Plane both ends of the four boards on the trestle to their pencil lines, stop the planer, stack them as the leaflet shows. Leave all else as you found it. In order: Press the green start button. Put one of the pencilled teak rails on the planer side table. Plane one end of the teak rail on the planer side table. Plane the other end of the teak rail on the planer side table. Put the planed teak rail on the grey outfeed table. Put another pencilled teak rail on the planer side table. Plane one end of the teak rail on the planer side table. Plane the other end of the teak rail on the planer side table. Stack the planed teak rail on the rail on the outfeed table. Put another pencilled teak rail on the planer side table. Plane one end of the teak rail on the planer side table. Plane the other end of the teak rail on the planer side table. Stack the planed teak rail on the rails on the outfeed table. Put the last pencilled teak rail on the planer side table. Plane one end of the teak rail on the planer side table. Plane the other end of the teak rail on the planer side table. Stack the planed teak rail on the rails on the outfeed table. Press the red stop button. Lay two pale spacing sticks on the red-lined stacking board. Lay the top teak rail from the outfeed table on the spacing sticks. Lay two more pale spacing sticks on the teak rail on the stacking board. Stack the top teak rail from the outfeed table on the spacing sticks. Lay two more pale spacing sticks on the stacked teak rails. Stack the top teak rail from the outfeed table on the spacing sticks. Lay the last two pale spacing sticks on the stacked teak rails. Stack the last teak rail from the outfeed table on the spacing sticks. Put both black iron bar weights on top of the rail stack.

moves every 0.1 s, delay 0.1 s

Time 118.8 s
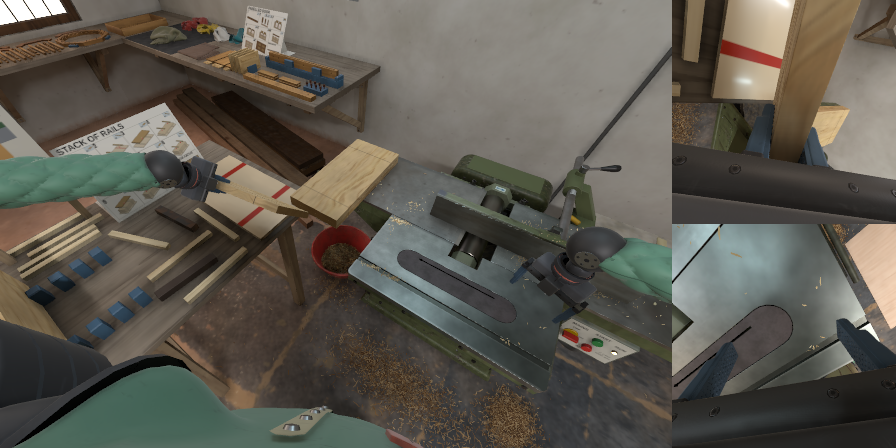C549 R625666330500600500548500412110e693573229 L416645415531575558536434566022e316557301 E516549

L561504477510503493500
L559503472510504493500
L556505468510504493500
L555504466510504493500e522517535
L554504464510503493500e525520537
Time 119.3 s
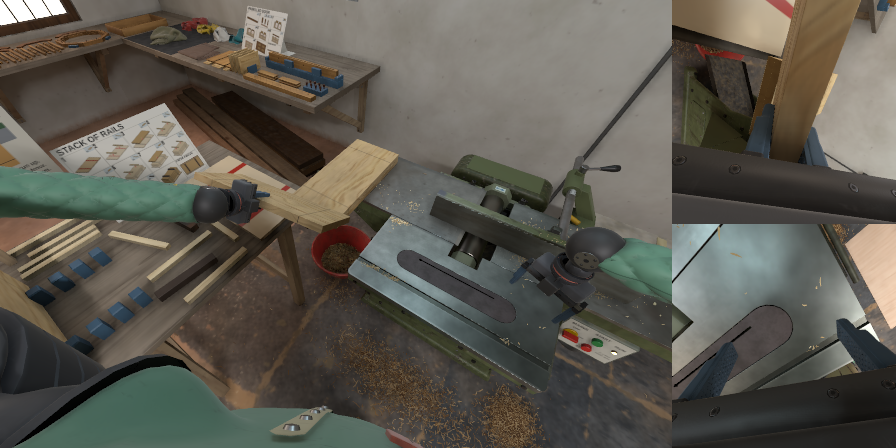C549 R625666330500600500548500412110e692573229 L450650404540558571528419551022e325561319 E516549

L552503463510503493500
L551504462510504493500
L551504462510504494500e533533535
L552504461510504494500e540536537
L550504463510504492500e541538533
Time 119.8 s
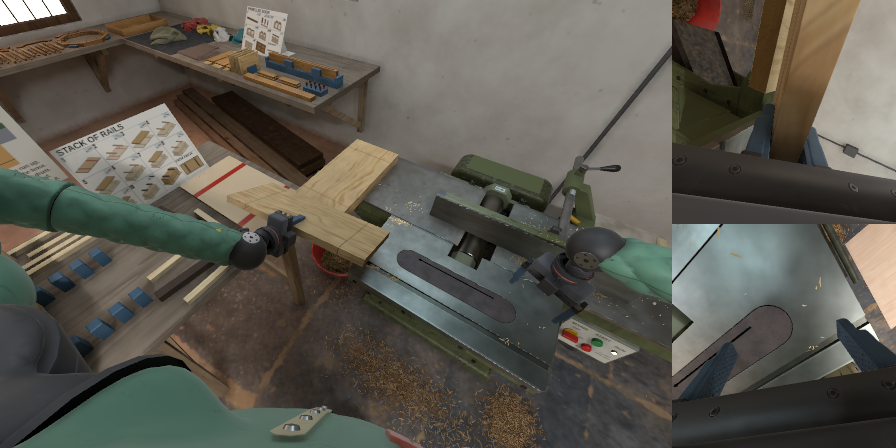C549 R625666330500600500548500412110e692573230 L478654385547541578521409536022e340575338 E516549

L552504461510505492500
L550504462509505493500
L549504462510504493500e551546523
L550504461511503492500e557548521
L551505461510504492500e558548515
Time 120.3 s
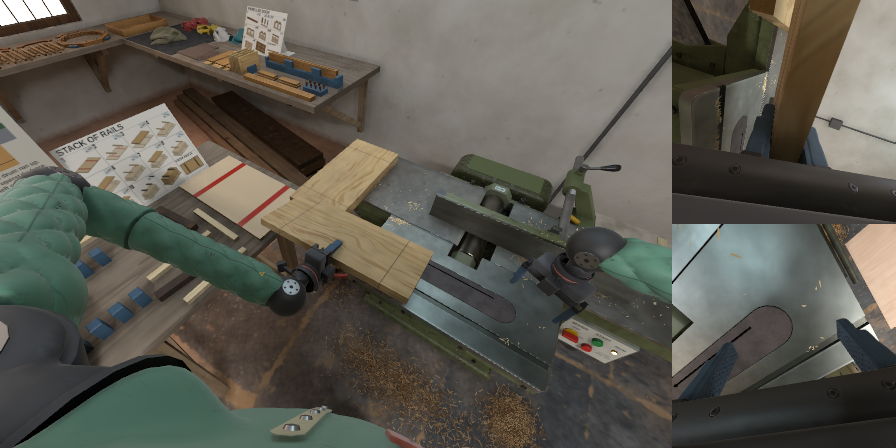C549 R625666330499600500548500412110e692573229 L505658365554523581512403520022e363598353 E516549

L550505462510504492500e557547509
L546508464510503493500e557545505
L544514465509503494500e556543500
L533525473507503495500e544536495
L516536486505502496500e527526492
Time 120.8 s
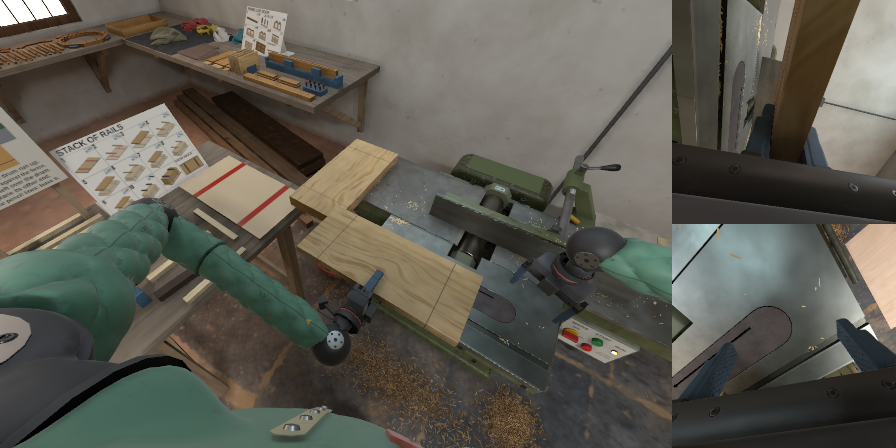C549 R624666330499600500548500412110e691573229 L531665345558504581502400504022e394625357 E516549

L504540495e517522489
L498535499e511515492
L497524500e509510495
L498513500e507507497
L499502500e505503498
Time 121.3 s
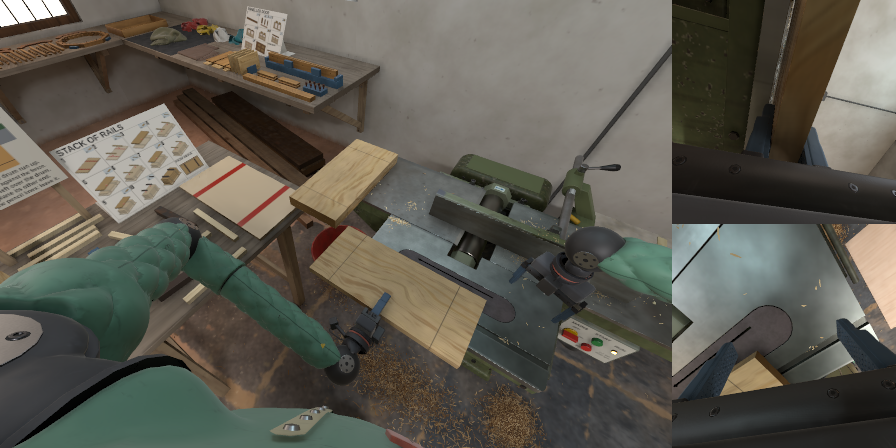C549 R624666330499600500548500413110e691573230 L536685342560502580500400502022e401635353 E516549

Le503500500
hold
hold
hold
hold
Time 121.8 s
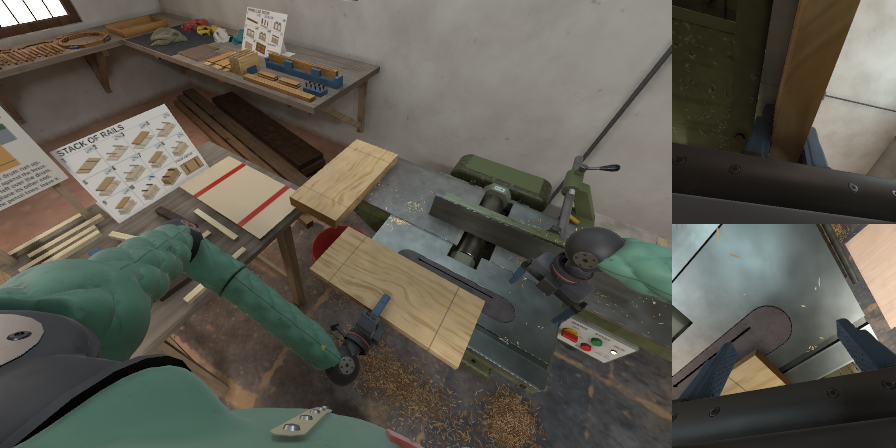C549 R624666331499600500548500412110e691573230 L536686342560500580500400500022e402636353 E516549

L499497499501502498500
hold
hold
hold
L499497499
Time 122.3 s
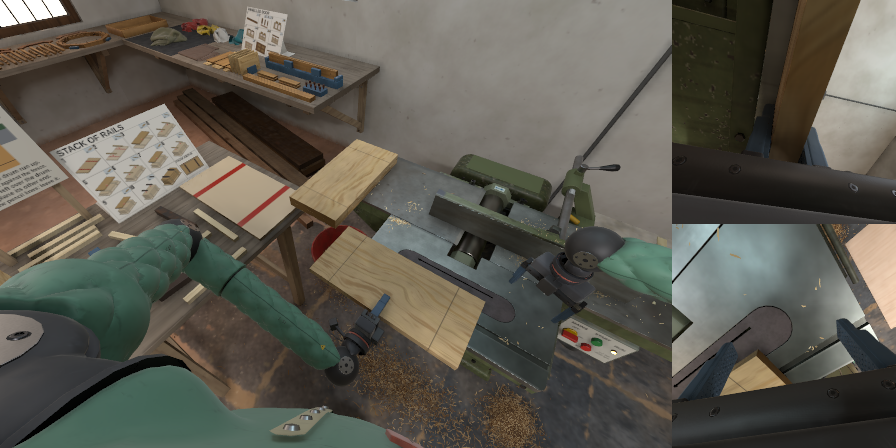C549 R624666331499600500548500412110e691573230 L536686342560500580500400500022e402635353 E516549

hold
hold
hold
L499497499501502499500
hold
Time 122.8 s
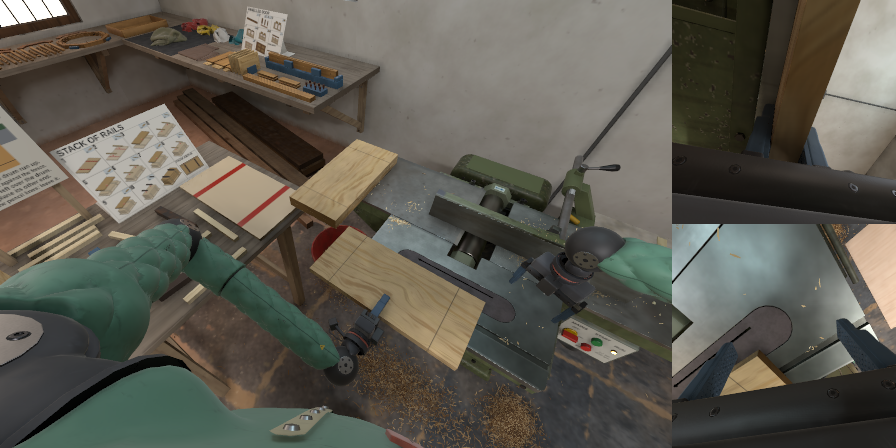C549 R624666331499600500548500412110e691573230 L536686342561500579500400500022e401635353 E516549

L499497499501501498500
hold
L499497499501500498526
L499499499500499500500
hold
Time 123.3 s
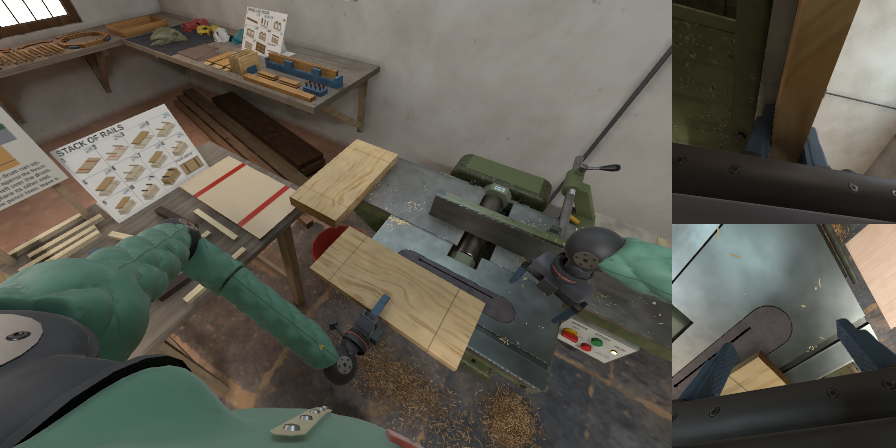C549 R624666331499600500548500412110e691573230 L535686342561500579500400500022e401635353 E516549

L499499499
L499499500
hold
hold
R493498504500499499500 L495500494500498500500
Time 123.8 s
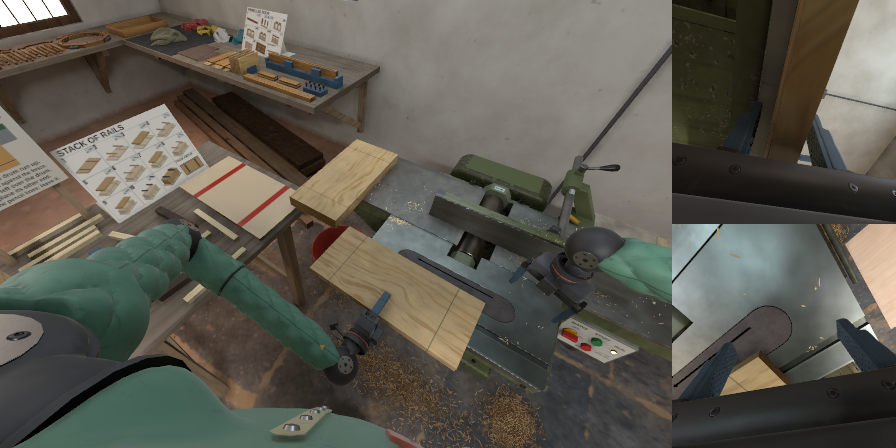C549 R624666331499600500548500412110e691573230 L536686342561500579500400500048e401635353 E516549

R483499511500497499500 L489501485
R468500521500494500500 L480500472499499500500e492507491
R454500531500491500500 L470499459497500500500e485506488
R448500536500490500500 L474498465489502499500e480498492
R445501537500489500500 L487495480478505499500e478486501
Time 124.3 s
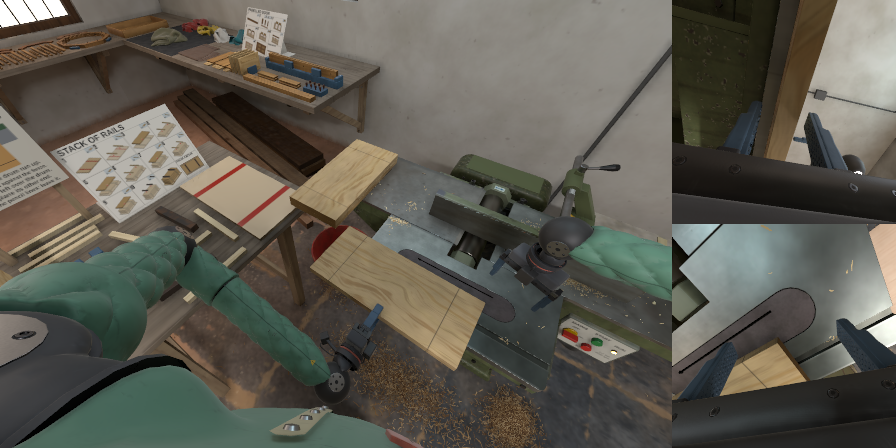C549 R612667340500600500556500417110e688578245 L527686331559502580501400503048e396638349 E516549

R446502537500490500500 L497493492471507499500e478475510
R447502536501490500500 L500493494469508499500e479470513
R446500537501489500500 L500492494468508499500e478465514
R446500537501489500500 L500491493467508499500e479462515
R446501537500490500500 L499490492467508499500e481459515
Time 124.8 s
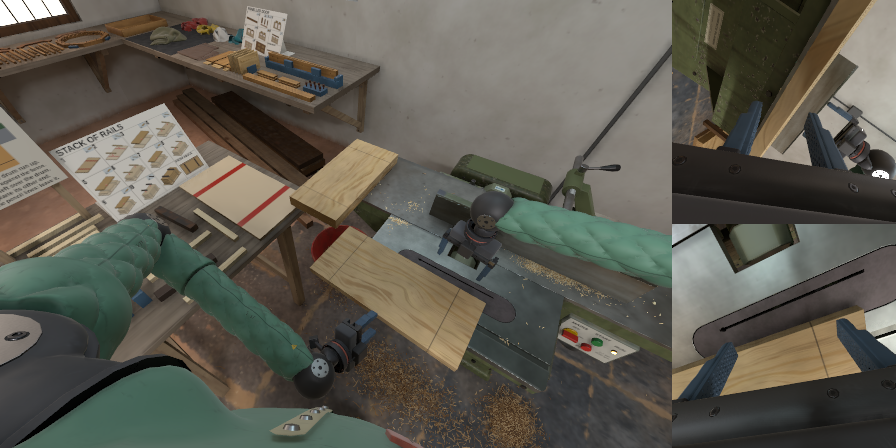C549 R584668360500600500571500430110e675587278 L525684324568539562502414551048e385626352 E516549

R447502536500490500500 L499490491468508499500e483458516
R459508527501492500500 L499489491468507499500e486457516
R479518513 L499489491468506499500e490456517
R494517502 L501488492468503501500e497456520
R501508498 L501488494467499503540e504456521
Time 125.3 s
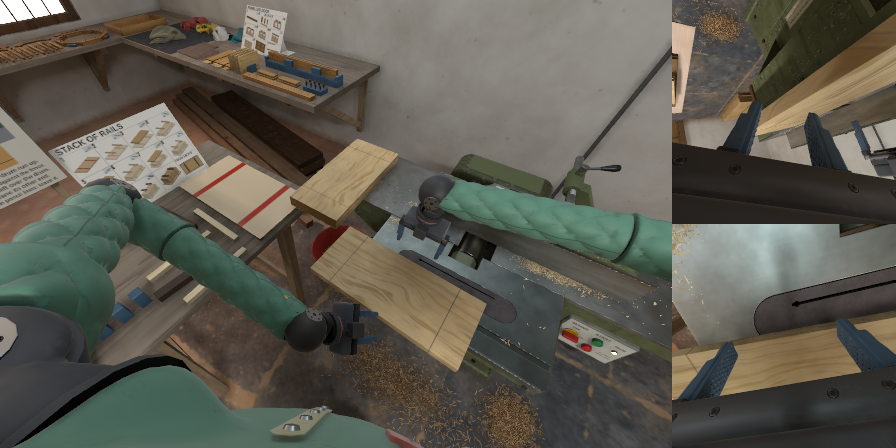C549 R562673376500600500581500441110e660592300 L525679319575563521510458590048e377606358 E516549

L501490497470492507540
L501493501475485511540
L501497503481481515540
L500499505486478518532e531491519
L500500506489476519500e535496518
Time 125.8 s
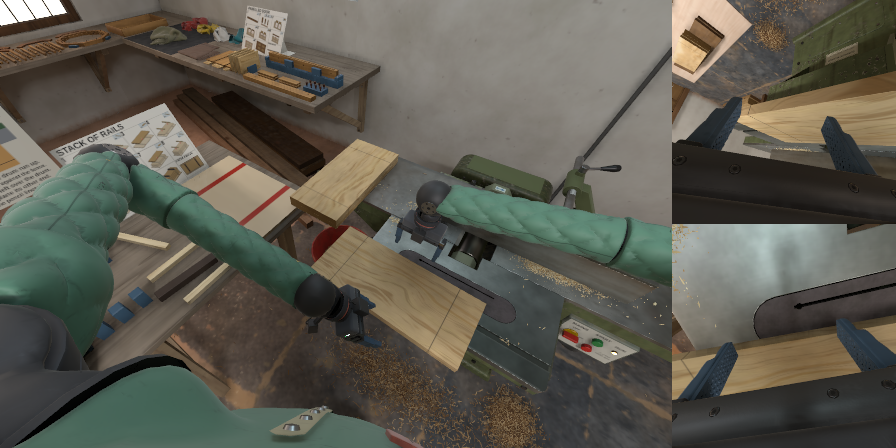C549 R561676376500600500581500441110e658594300 L525675319563578500492507599096e382592367 E516549

L500501506491475520500e537499517
L499501506492475521500e539500516
L499500506493475521500e540500515
L499500505493476520500e538499513
L499499504492476520500e536499511
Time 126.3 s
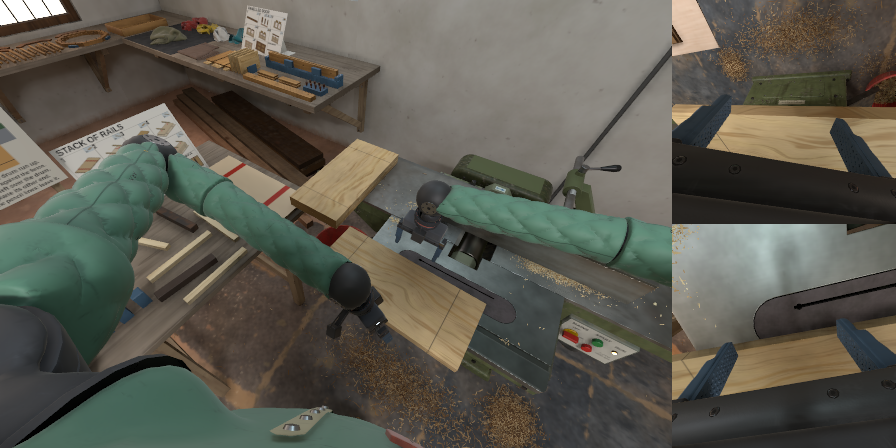C549 R561676376500600500581500441110e658594300 L524676322529596506445512583110e401592375 E516549

L499498504493479517500
R499499499 L499499502495485513500
L499499500498492508500
L499499500499497503500
hold
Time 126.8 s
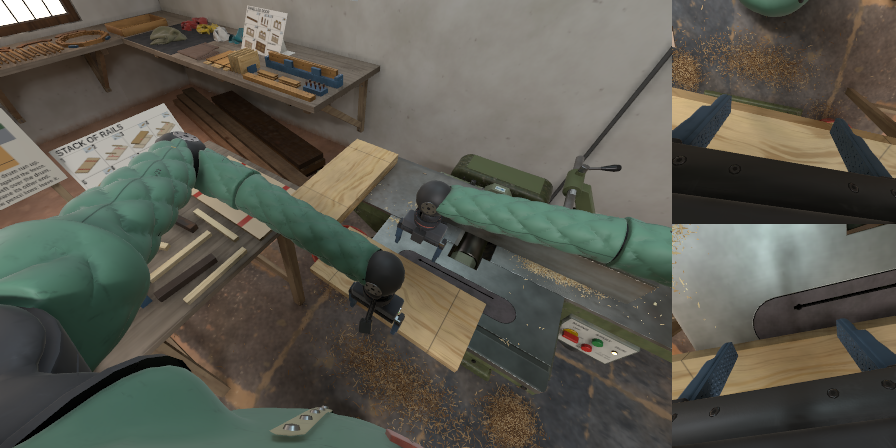C549 R561676376500600500581500441110e658594300 L523676324501600500419500559110e414593378 E516549

hold
L499499499
hold
hold
R498499500 L498500499
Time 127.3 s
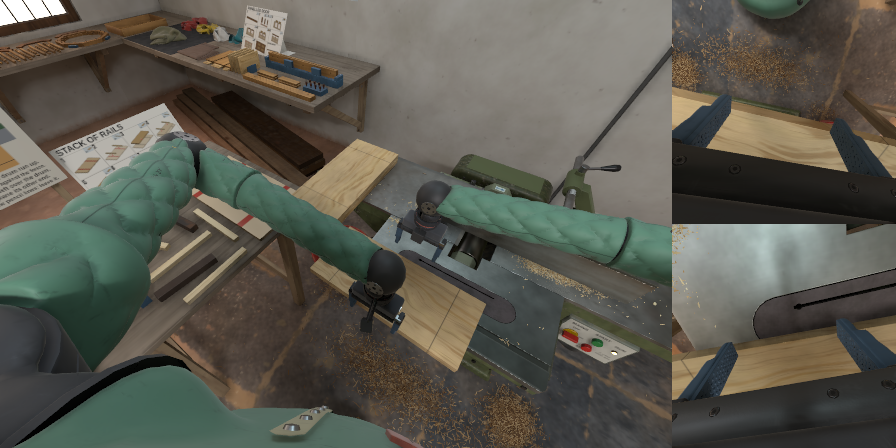C549 R561676376500600500581500441110e658594300 L523676324500600499419500559110e414593378 E516549

R498498501
L498500500
hold
R499499499 L499499499
hold
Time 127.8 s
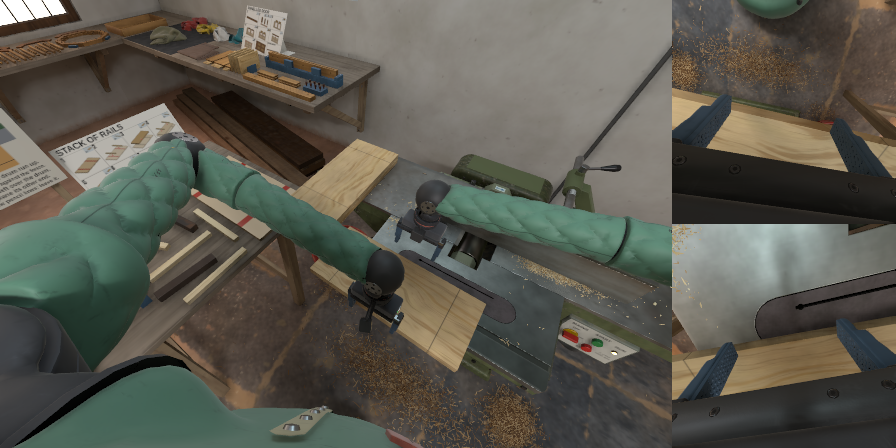C549 R561676376500600500581500441110e658594300 L523677324500600499419500559110e413593378 E516549

hold
hold
hold
R501508498500501500500 L499506501501502500500
R503518496500503500500 L499515503501503500500
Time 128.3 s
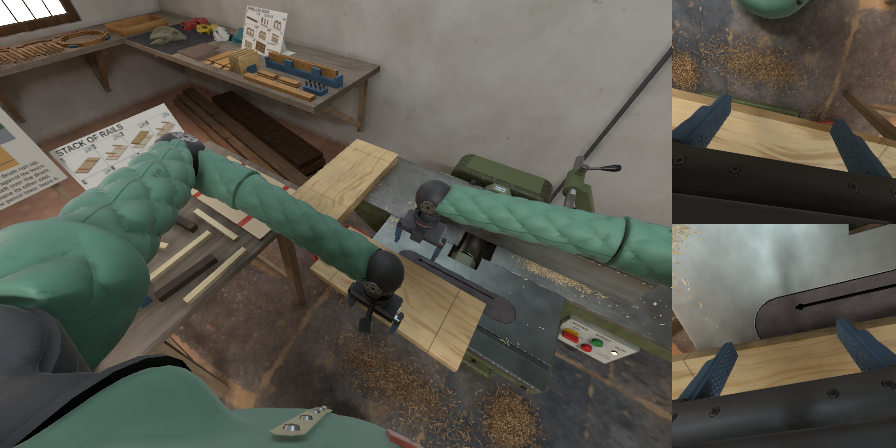C549 R560676376500600500581500441110e658594300 L523677324500600499419500559110e413593378 E516549

R501525495 L500522504500502500500
R497525494 L502524504e503509498
R493515491 L505516506
R492504489 L507504509
R493498491 L505498507
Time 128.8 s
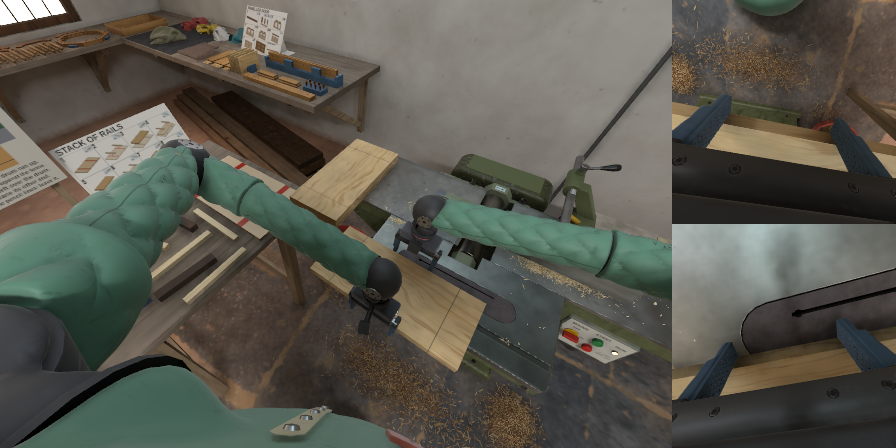C549 R560687374500600500579500439110e656600299 L524687327500600500421500561110e415597377 E516549

R494497491 L505496507
R495488489499501501500 L506488507501501499500
R501480485499504501500e506492497 L508479506502504499500
R517482472499512501500e519491480 L514480503502512498500
R533491457498520502500 L520488500502521498500
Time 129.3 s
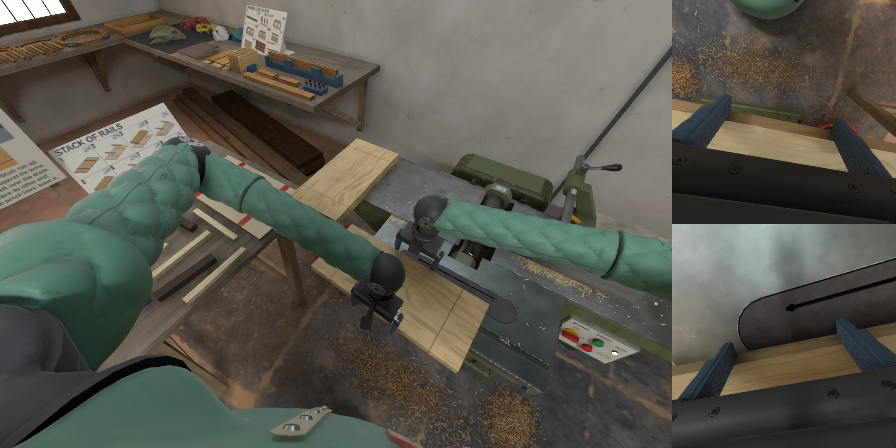C549 R561683371501600502577500436110e659597296 L525684327499600498423500564110e416595377 E516549

R541496449498524502500 L526493499502525498500
R541497446498525502500 L529494500502526498500e532486509
R537497446499526503500 L531493501502526497500e534485508
R534497447499526503500 L533493502501526497500e535486507
R530495447499525503500 L535493502501525497500e536487506
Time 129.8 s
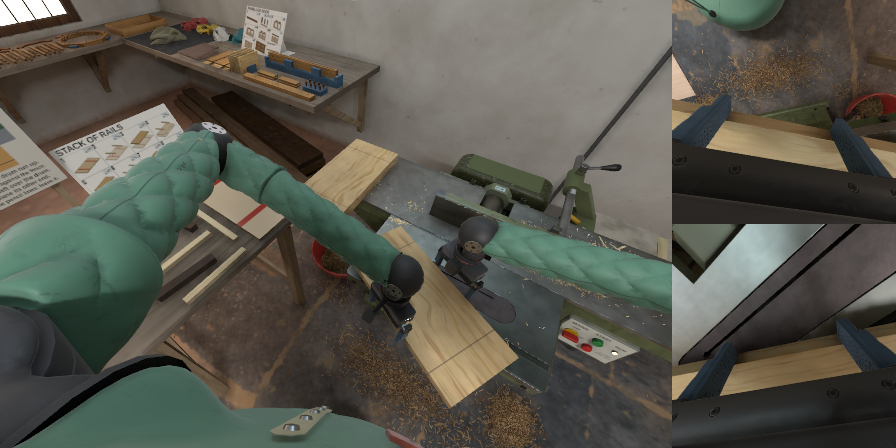C549 R586682349502600501542500409110e676594269 L533682325497600499458500591110e429589382 E516549

R527495447499525503500 L537494501501525496500e538488504
R525496447499525503500 L541493500500526496500
R524496448500526503500 L544493500500526497500
R521495451500525503500 L548493499500525497500
R523495454500525503500 L553494500500526496500
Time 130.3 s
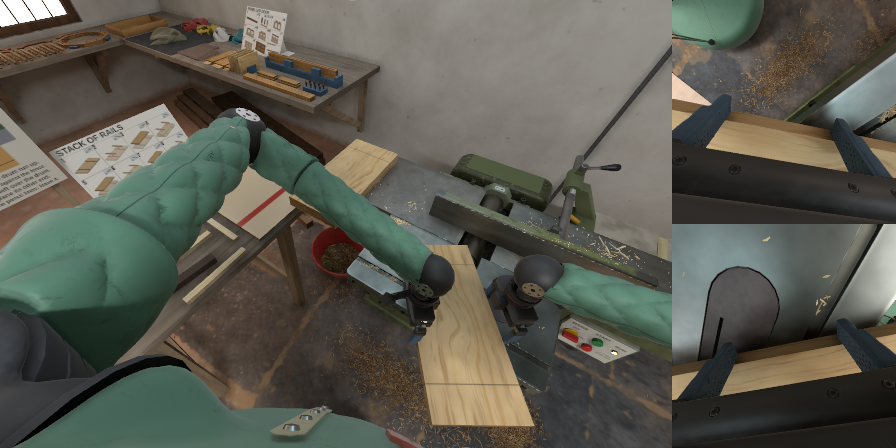C549 R607682322502600500493500400110e687587235 L549682326497600500507501600110e449582384 E516549

R526496464501523503500 L560495504500524496500e551494494
R531497475501522503500 L567496508499522496500e555496491
R534498489501518503500 L569497513499518496500e553501488
R535499501501514502500 L568498516499514496500e550505486
R530500510501510502500 L559499517500510497500
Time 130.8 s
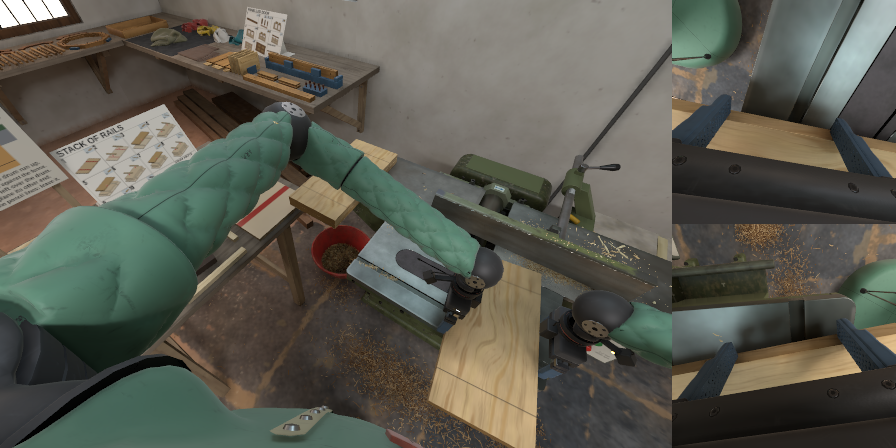C549 R628683304502600499451500413110e690575210 L577683332497600500549502587110e473579382 E516549

R522502515502506502500 L548501515500506497500
R511502514502503502500 L531502510500503496500
R501501511 L516501503
R496499509 L509499500
R497499508 L508499500
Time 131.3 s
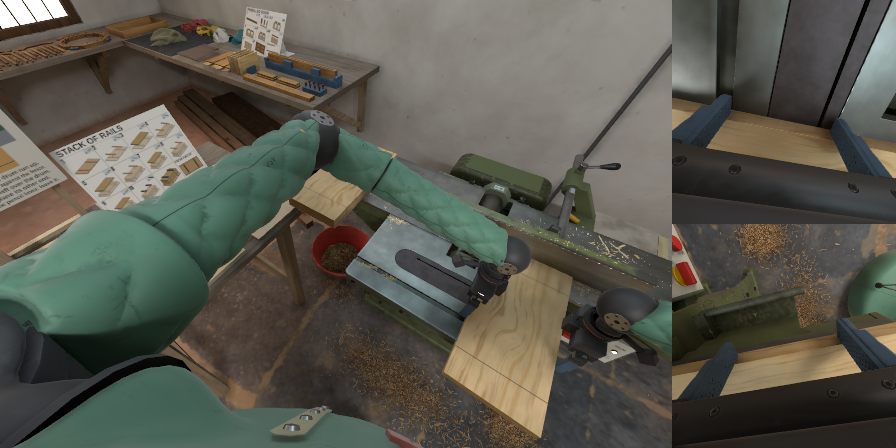C549 R641687307502600499440500420110e689573207 L594687341497600501560501580110e485581377 E516549

R499500510 L510499502
R500500511 L510499503
R499500511 L510499502
R498499509 L508499500
L507499499
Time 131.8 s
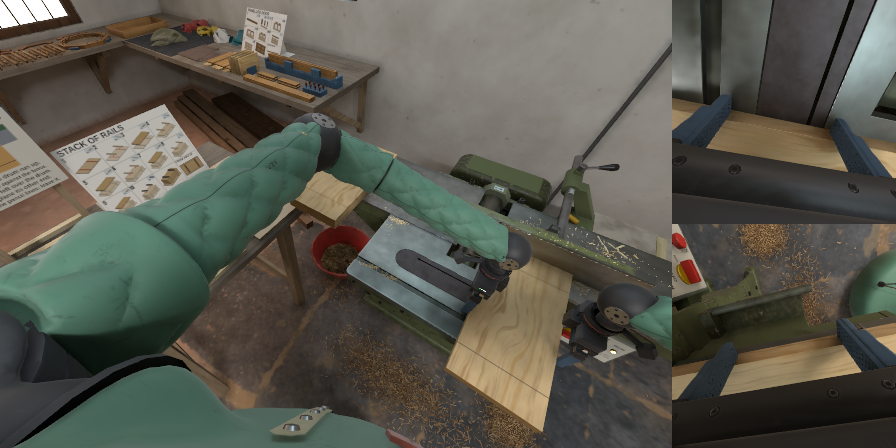C549 R644687311501600499441500419110e691574210 L598687345499600500559501581110e487582378 E516549

hold
hold
hold
R494498506
hold
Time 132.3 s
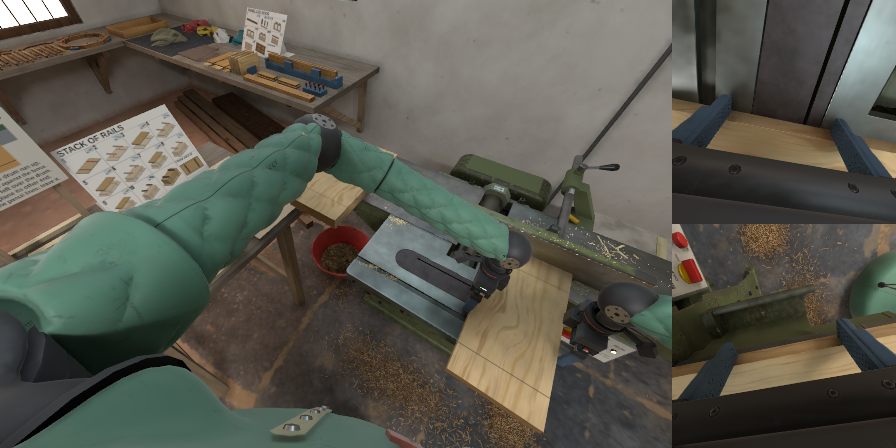C549 R645687311501600499441500419110e690574210 L598687346499600500559501581110e487582378 E516549

hold
L504498497
R492498507 L502498498
R490498509 L500498500
R486498512e500505515 L496498503
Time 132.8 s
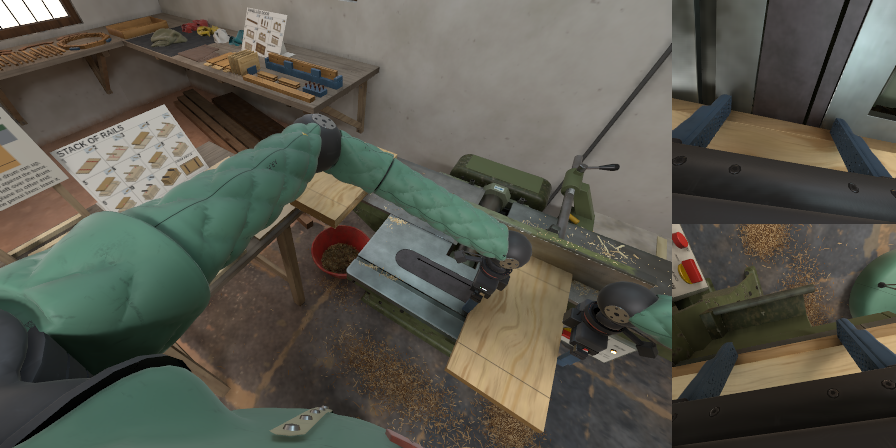C549 R644687312501600499441500419110e690574211 L598687346499600500559501581110e486582378 E516549

R483498513 L493498504
R482498514 L492498505
R482498514 L492498504e497500501
R482498514 L492498504e498499501
R483498513 L493498504
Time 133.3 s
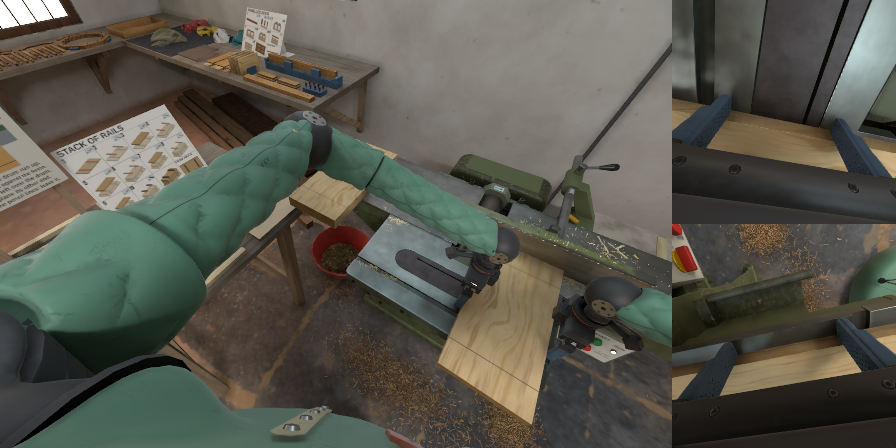C549 R639687315501600499441500419110e690576215 L593687349499600500559500581110e481581379 E516549

R483498513 L493498504
R482498514 L492498505
R481498515 L491498505
R480498515 L490498506
R480498516 L489498507
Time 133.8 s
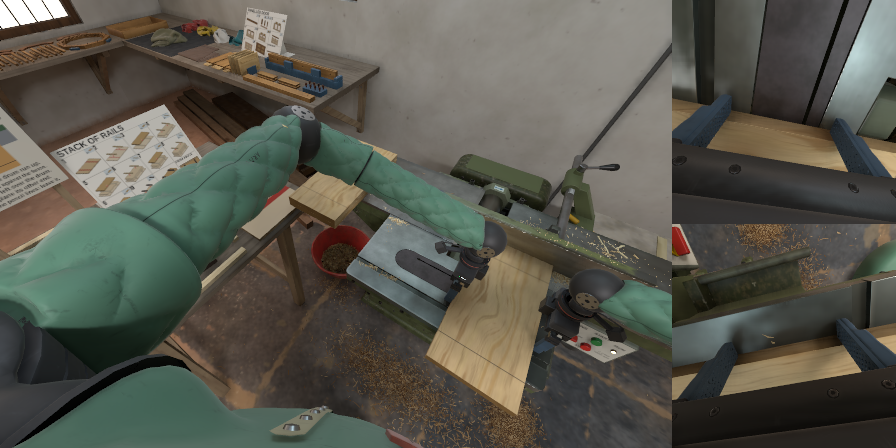C549 R633687320501600499441500419110e689580221 L587687354499600500559500581110e475580381 E516549

R478498517 L488498508
R478498517 L488498508
R477498518 L487498508e491499502
R478498518 L487498508e492499502
R477498518 L487498509e491500502
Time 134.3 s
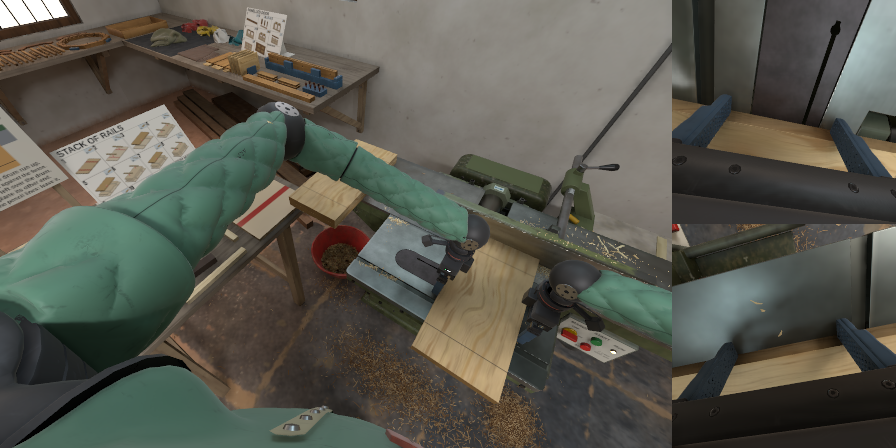C549 R626688325501600499441500419110e688584229 L579687360499600500559500581110e467579384 E516549

R477498518 L487498509
R478498518 L487498508
R478498518e495508522 L487498508
R478498518 L487499508
R478498518 L488499508
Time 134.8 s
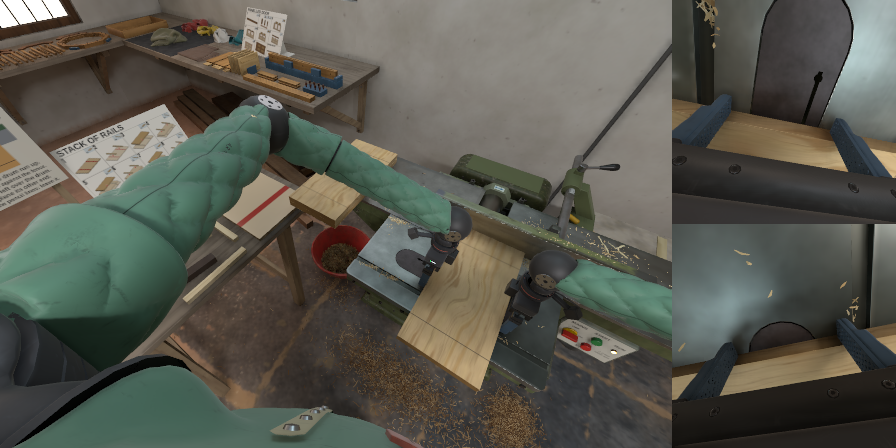C549 R617687331501600499441500419110e687588237 L571687366499600500559500581110e459576385 E516549

R478498518 L488499508
R478498518 L487498509
R478498518 L487498508
R478498518 L487498509e491499501
R478498518 L488498508
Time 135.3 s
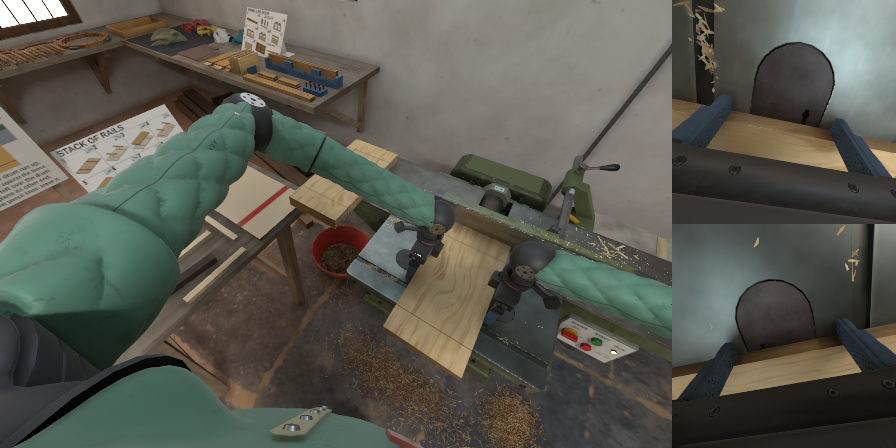C549 R609687338501600499441500419110e684592246 L562687372499600501559500581110e450576386 E516549

R478498518 L488498508
R478498518 L488498508
R478498518e490507524 L487498509
R478498518 L487498509
R478498518 L488498509
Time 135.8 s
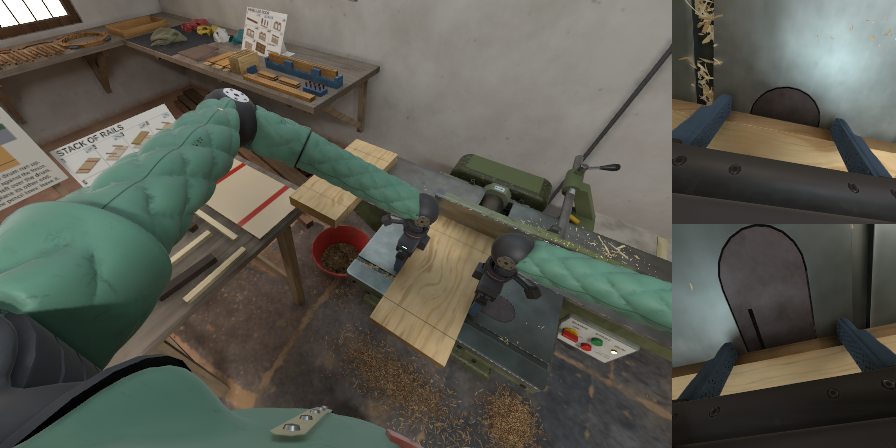C549 R601687344501600499441500419110e681596255 L554687378499600500559500581110e442574387 E516549

R478498518 L488498509
R478498518 L488498509
R478498518 L488498509e492499500
R478498518 L487498509
R478498518 L488498509
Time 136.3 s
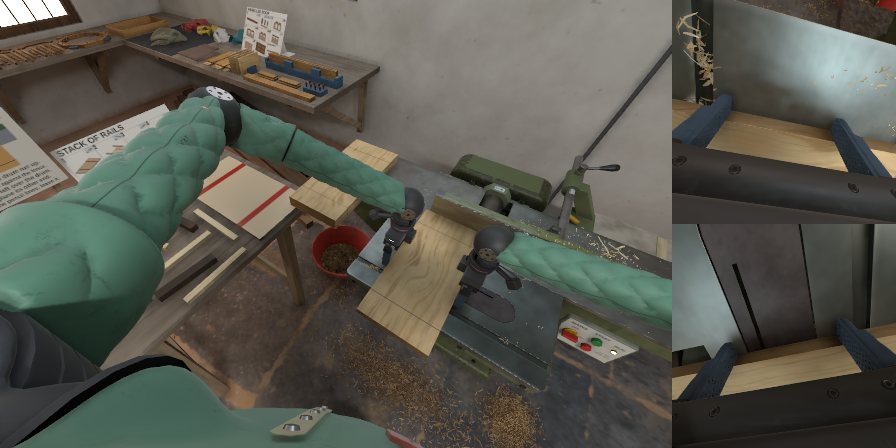C549 R593687350501600499441500419110e677600264 L546687384499600500559500581110e435572387 E516549

R478498519 L487498509
R478498518 L488498508
R478498518 L488498508
R479498517 L489498508
R479498517e486505523 L488498508e494500499
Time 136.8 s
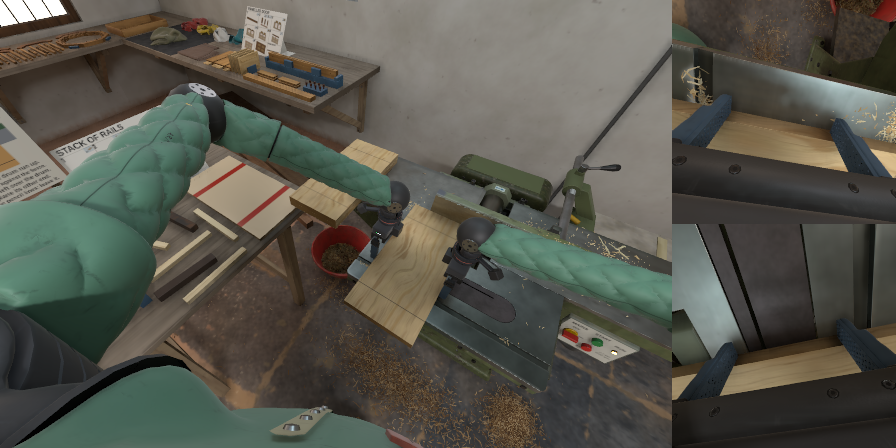C549 R584687356501600499441500419110e672603272 L538687390499600500559500581110e427571386 E516549

R480498517 L489498507
R482498515 L492498506
R486498512 L496498503
R490497509 L500498500
hold
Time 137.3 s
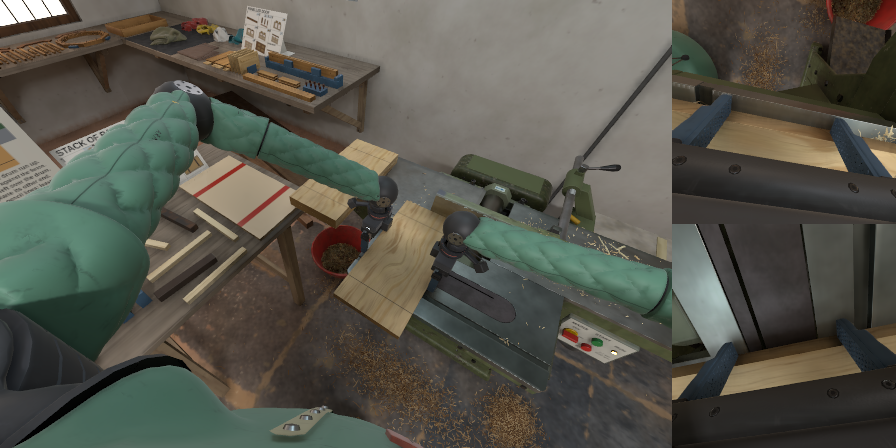C549 R578687361501600499441500419110e668605279 L531687395499600500559500581110e422570385 E516549

hold
hold
R491497505 L504498494
R488495503502498501500 L502496489499499499500
R481486493502495501500 L493487473499495499500
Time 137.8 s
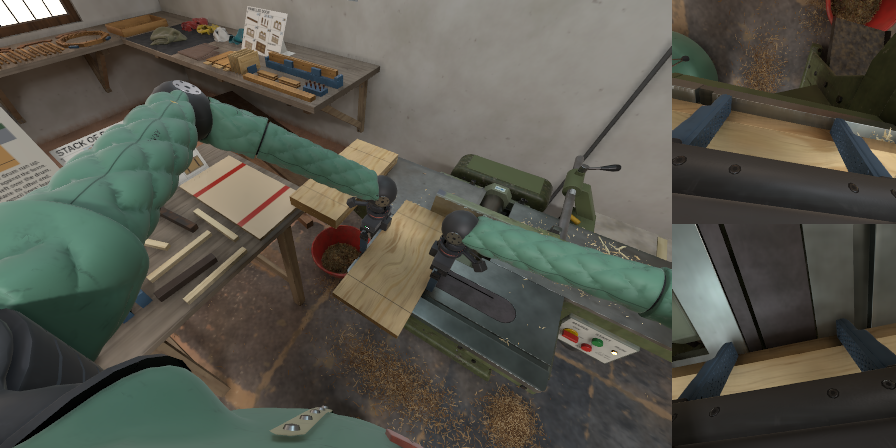C549 R577687361501600499441500419109e667605279 L531687395499600501559500581110e421570385 E516549

R477477484502491501500 L485478457499491498500e483491498
R484477492502483502500 L488478453499484498500e483496497
R496487507501478502500 L497487458499478498500e494506498
R500493516501476502500 L503493464498476498500
R498497519501475503500 L506496466498476498500
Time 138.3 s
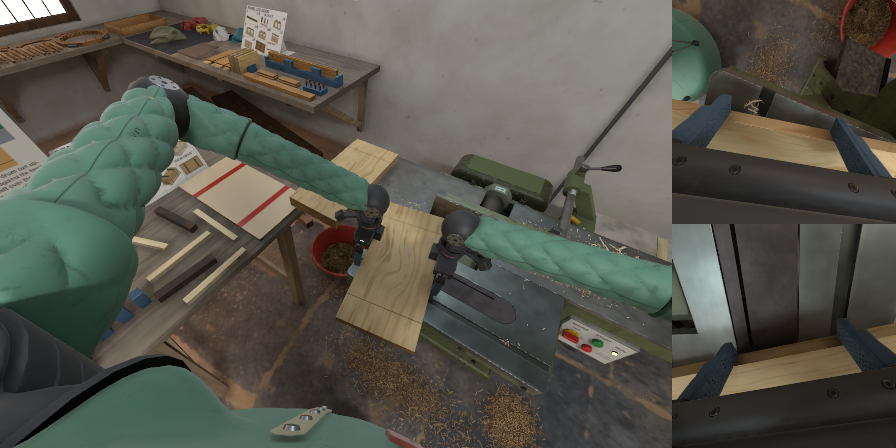C549 R576682357502600499462500408110e670601279 L522682379498600502538499593110e412567383 E516549

R496496520501475503500 L509495467499475497500
R492495518500475502500 L510495466499475497500
R489494516500475502500e490494520 L512494467499475497500e507514500
R486494514500476503500e490494520 L514493469500476497500
R485495513500476503500 L517493470500476497500
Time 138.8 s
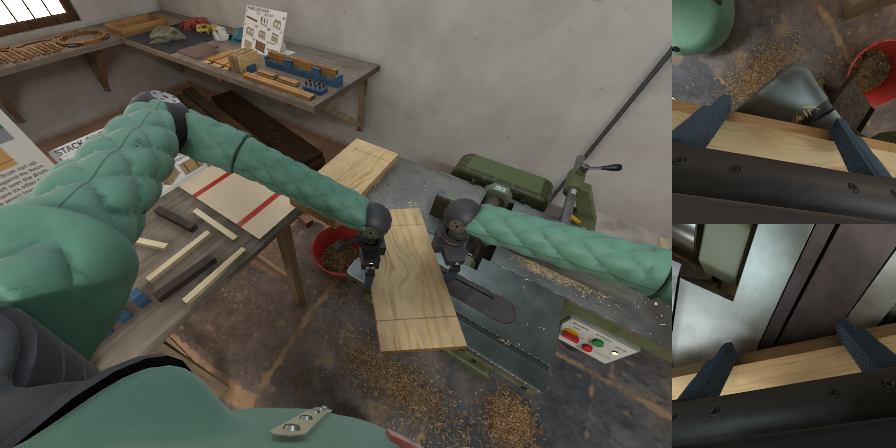C549 R579682367502600500509500400110e668596283 L521682362497600500490500600110e410574381 E516549

R483496512500476502500 L519494472500476497500
R481497511499475502500 L521494473500475497500
R479497509499476502500 L522494476501476497500
R478499507499476502500 L523496480501477497500e519518499
R476501506498476502500 L524499481501476497500e521518499
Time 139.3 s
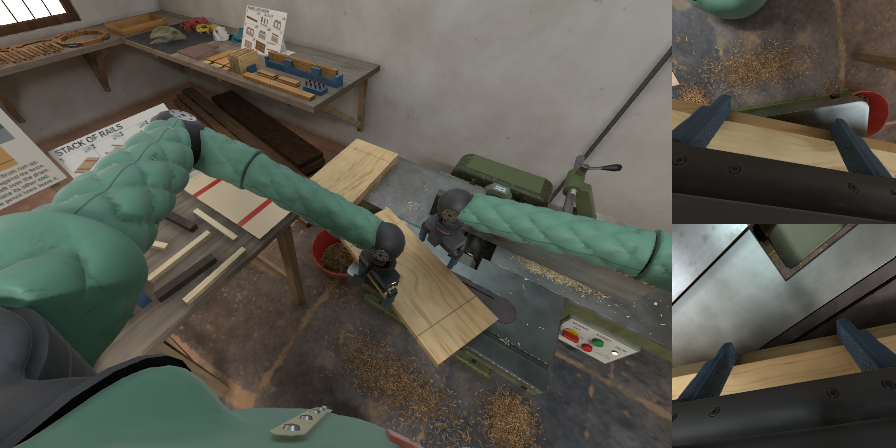C549 R576682376502600501554500416110e664593292 L527682345498600499446500584110e416584381 E516549

R476506504498478502500 L523504487502479497500e519521497
R477511503498481502500 L520508493502482498500e516522496
R483509498498490501500 L514506500502490498500
R489504494498497501500 L508501505
R494499497 L502497503
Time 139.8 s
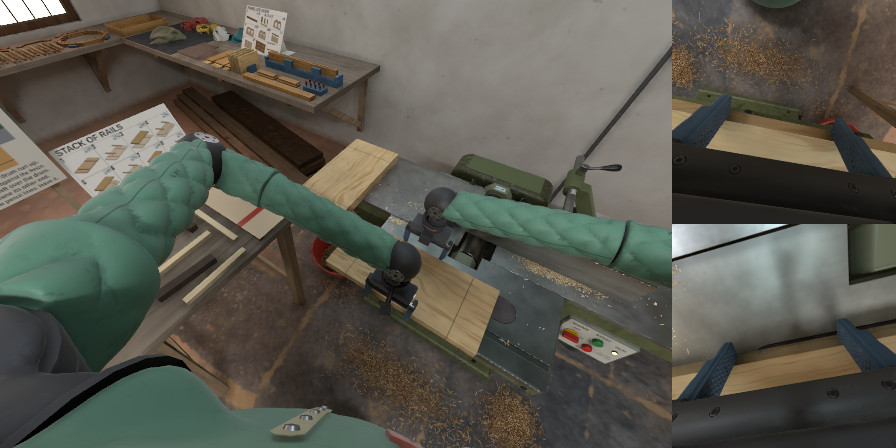C549 R570687382501600502581501441110e658594299 L535687335499600498419500558110e423595379 E516549

R498495500 L498494499
R504479504498503501500 L493480495502503499500
R511467504499507500500 L487468495501507499500
R519475491500520500500e513491488 L480476508500520500500e481470506
R524491475499533500500 L473490523500533500500e476466504
